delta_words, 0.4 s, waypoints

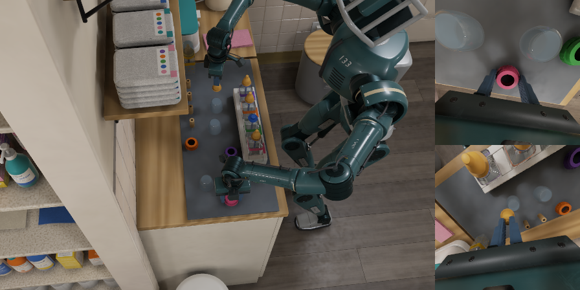R 15 1260 1042, 0 100 0, -15 -1 -99, 10. L 65 1387 639, 0 100 0, 99 0 11, 47. Base. Camera 2290, 1 85 52, 100 -1 0

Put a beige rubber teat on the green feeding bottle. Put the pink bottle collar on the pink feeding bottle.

R right 98 up 59 near 116 tipaway 0 close 3 L down 1 close 9 B500500500
